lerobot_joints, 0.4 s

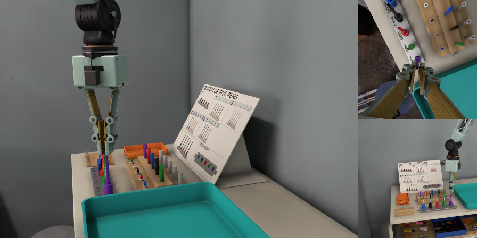R joints 49 34 118 0 28 162, 466 -500 959, 0 0 -100, -51 -86 0, 9. Torso joints 152. Camera -449 -431 1223, 94 -28 -21, -29 -96 -1
{"j1.pos": 49.0, "j2.pos": 34.3, "j3.pos": 117.6, "j4.pos": 0.1, "j5.pos": 28.2, "j6.pos": 161.8, "grip.pos": 5, "t1.pos": 152.4}

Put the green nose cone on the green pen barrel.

{"j1.pos": 49.0, "j2.pos": 34.0, "j3.pos": 117.6, "j4.pos": 0.1, "j5.pos": 28.6, "j6.pos": 161.8, "grip.pos": 9, "t1.pos": 152.4}
